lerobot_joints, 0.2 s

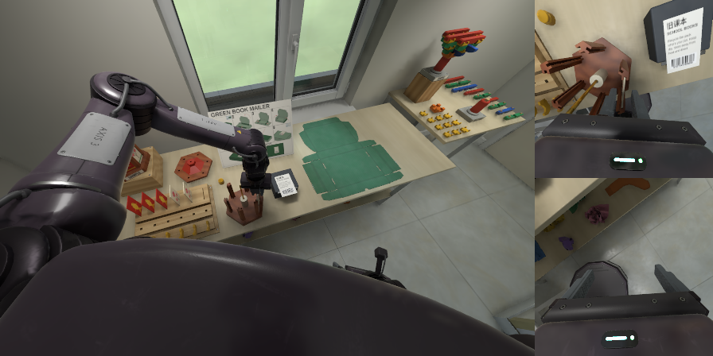R joints -60 5 10 133 -18 -52 17, 230 -260 139, 34 0 -94, 0 -100 0, 110. L joints 88 26 -124 95 -55 -5 -13, 438 128 156, 0 1 -100, 16 -99 0, 26. Torso joints 834. Base. Camera 120 15 822, 51 11 -85, 22 -98 0
{"right_j1.pos": -59.9, "right_j2.pos": 4.8, "right_j3.pos": 10.2, "right_j4.pos": 132.6, "right_j5.pos": -17.9, "right_j6.pos": -51.5, "right_j7.pos": 17.4, "right_grip.pos": 100, "left_j1.pos": 87.7, "left_j2.pos": 26.3, "left_j3.pos": -124.1, "left_j4.pos": 94.8, "left_j5.pos": -55.3, "left_j6.pos": -5.3, "left_j7.pos": -13.3, "left_grip.pos": 24, "t1.pos": 834.4, "forward.pos": 0.0, "left.pos": 0.0, "turn_left.pos": 0.0}

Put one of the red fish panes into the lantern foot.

{"right_j1.pos": -60.0, "right_j2.pos": 4.8, "right_j3.pos": 10.2, "right_j4.pos": 132.6, "right_j5.pos": -17.8, "right_j6.pos": -51.5, "right_j7.pos": 17.3, "right_grip.pos": 100, "left_j1.pos": 92.6, "left_j2.pos": 29.8, "left_j3.pos": -121.9, "left_j4.pos": 100.7, "left_j5.pos": -59.7, "left_j6.pos": -3.6, "left_j7.pos": -11.3, "left_grip.pos": 24, "t1.pos": 834.5, "forward.pos": -0.2, "left.pos": -0.1, "turn_left.pos": 0.0}
